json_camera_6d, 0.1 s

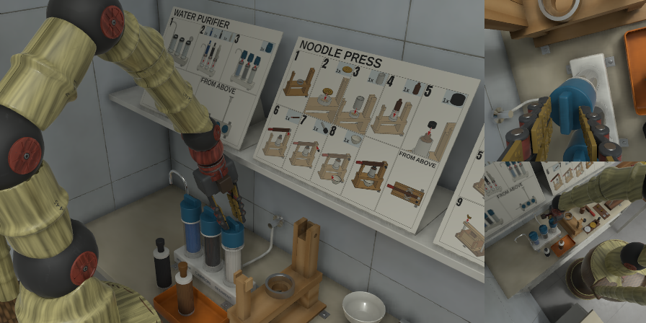R -29 143 1281, 22 74 63, -79 51 -33, 32. Camera 992, -1 -88 -48
{"arm": {"position": [-0.029, 0.143, 1.281], "rotation": [0.568, 0.429, -0.702, -0.793, 0.515, -0.326], "gripper": 0.032}}

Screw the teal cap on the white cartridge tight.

{"arm": {"position": [-0.034, 0.129, 1.270], "rotation": [0.651, 0.370, -0.663, -0.727, 0.554, -0.405], "gripper": 0.032}}
